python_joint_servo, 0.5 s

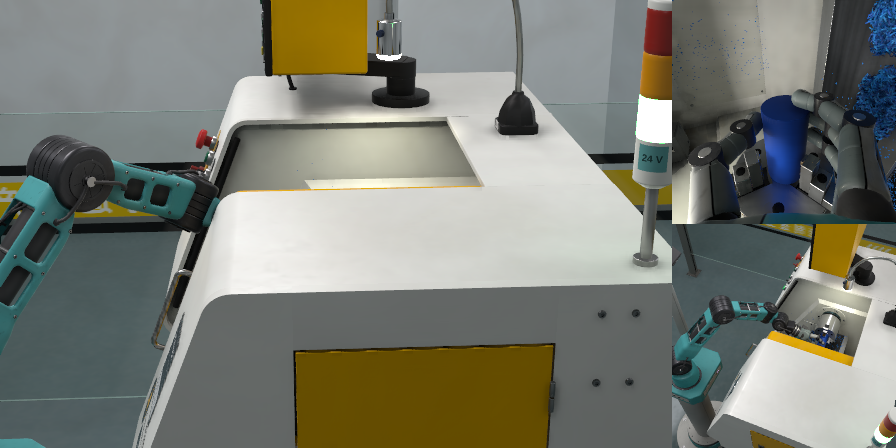R joints -40 36 89 35 -4 -161, 649 304 1144, 91 2 -41, -41 -5 -91, 34, tips 0 -24 121, 19 13 121, 0 25 123, -19 24 123. Camera 529 -1418 1871, 5 94 -35, 100 -5 -1
arm.servo_j([-0.701, 0.623, 1.546, 0.608, -0.062, -2.818])
arm.gripper.move(0.034)
arm.move_thumb(0.000, -0.024, 0.121)
arm.move_index(0.019, 0.013, 0.121)
arm.move_middle(0.000, 0.025, 0.123)
arm.move_ring(-0.019, 0.024, 0.123)

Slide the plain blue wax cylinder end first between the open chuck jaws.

arm.servo_j([-0.704, 0.625, 1.551, 0.609, -0.067, -2.813])
arm.gripper.move(0.019)
arm.move_thumb(0.000, -0.008, 0.116)
arm.move_index(0.019, 0.014, 0.121)
arm.move_middle(0.000, 0.010, 0.119)
arm.move_ring(-0.019, 0.011, 0.120)
